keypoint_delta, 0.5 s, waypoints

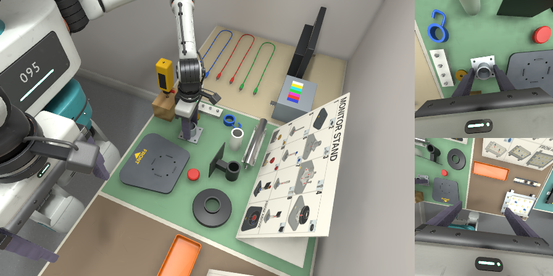R -190 413 143, 0 100 0, -33 0 -94, 128. L -30 739 555, 0 100 0, -33 0 -94, 57. Base. Camera 770, 3 82 57, 100 -4 0

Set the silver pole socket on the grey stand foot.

R500500500 L500500499513500540487499464 B500500500
